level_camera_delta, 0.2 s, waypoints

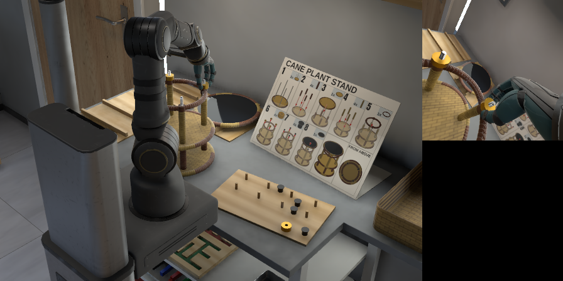R -16 757 1514, -1 100 -1, 51 1 86, 21, tips 12 22 104, 18 57 106, 3 55 106. Base. Camera 1005, 0 53 84, 100 -1 0

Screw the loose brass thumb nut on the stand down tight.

R500501500500549499485t502508498i500490497m500492497 B500500500
